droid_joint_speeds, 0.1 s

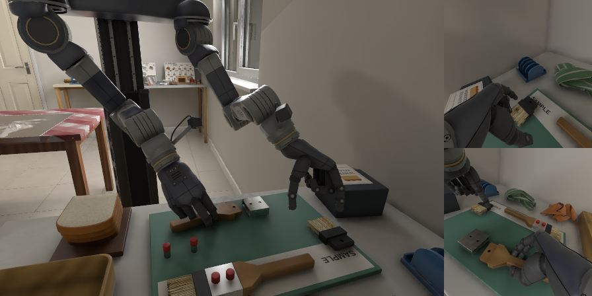R joints -82 36 84 91 -15 -56 5, 505 22 27, 4 40 -91, 99 -10 0, 17, tips 15 30 124, 24 62 125, 6 62 124, -10 42 56, -22 42 51. L joints 21 41 -47 74 -5 -75 90, 653 195 77, 34 -24 -91, -56 -83 0, 54, tips 15 1 125, 15 -93 126, 6 -43 74, -10 -40 66, -22 -39 59. Torso joints 594. Base. Camera 909 -197 355, -79 50 -35, 53 85 1

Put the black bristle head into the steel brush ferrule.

[-0.01, -0.01, 0.01, 0.00, 0.00, 0.01, 0.00, 0.98, 0.000, 0.000, 0.000, 0.000, 0.000, 0.000, 0.000, 0.000, 0.000, 0.000, 0.000, 0.000, 0.000, 0.000, 0.000, -0.69, 0.54, 0.26, -1.18, -0.31, -0.29, 1.24, 0.44, 0.000, 0.000, 0.000, 0.000, 0.000, 0.000, 0.000, 0.000, 0.000, 0.000, 0.000, 0.000, 0.000, 0.000, 0.000, 0.003, 0.000, 0.000, 0.00]
